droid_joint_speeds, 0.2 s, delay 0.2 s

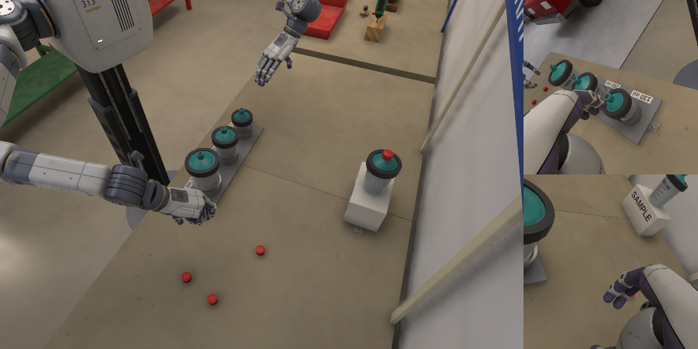R joints 70 46 -82 80 97 -49 -33, 622 -201 1021, -1 0 -100, 53 84 0, 52, tips 15 14 125, 24 80 125, 6 81 125, -10 40 66, -21 39 60. L joints 79 72 -86 96 123 -78 -85, 450 331 1093, 0 0 -100, 22 98 0, 96, tips 15 20 118, 21 -114 120, 4 -115 121, -12 -115 117, -28 -112 97. Torso joints 850. Base. Camera 1038 -412 1731, -41 47 -78, 76 65 -1

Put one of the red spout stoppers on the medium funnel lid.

[-0.15, -0.25, 0.26, -0.97, 0.33, -0.26, -0.89, 0.46, 0.000, 0.000, 0.000, 0.000, 0.000, 0.000, 0.000, 0.000, 0.000, 0.000, 0.000, 0.000, 0.000, 0.000, 0.000, 0.00, 0.00, 0.00, 0.00, 0.00, 0.00, 0.00, 0.00, 0.000, 0.000, 0.000, 0.000, 0.000, 0.000, 0.000, 0.000, 0.000, 0.000, 0.000, 0.000, 0.000, 0.000, 0.000, 0.000, 0.000, 0.000, 0.00]
